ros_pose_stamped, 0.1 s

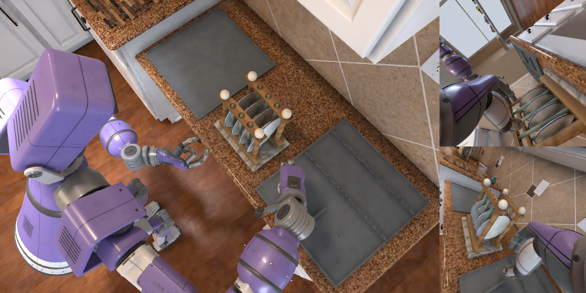R 498 -379 227, 14 10 -98, 79 59 17, 37, tips 15 21 124, 24 72 126, 7 73 126, -10 40 66. L 392 -107 172, 100 -5 0, 5 100 0, 40, tips 15 -20 125, 24 -74 125, 6 -75 125, -10 -40 66. Base. Camera 249 -430 1118, 19 27 -94, 74 -67 -5
right_pose: {position: {x: 0.4975, y: -0.3794, z: 0.2266}, orientation: {x: 0.448, y: 0.890, z: 0.078, w: 0.040}}
right_gripper: {position: 0.0365}
right_thumb: {thumb_x: 0.0155, thumb_y: 0.0210, thumb_z: 0.1244}
right_index: {index_x: 0.0239, index_y: 0.0725, index_z: 0.1257}
right_middle: {middle_x: 0.0068, middle_y: 0.0725, middle_z: 0.1257}
right_ring: {ring_x: -0.0097, ring_y: 0.0399, ring_z: 0.0656}
left_pose: {position: {x: 0.3920, y: -0.1070, z: 0.1722}, orientation: {x: 0.019, y: 0.708, z: -0.018, w: 0.706}}
left_gripper: {position: 0.0397}
left_thumb: {thumb_x: 0.0148, thumb_y: -0.0197, thumb_z: 0.1247}
left_index: {index_x: 0.0236, index_y: -0.0741, index_z: 0.1254}
left_middle: {middle_x: 0.0058, middle_y: -0.0746, middle_z: 0.1254}
left_ring: {ring_x: -0.0099, ring_y: -0.0399, ring_z: 0.0656}
base: {forward: 0.0000, left: 0.0000, turn_left: 0.000}

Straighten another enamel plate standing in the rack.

finished: true
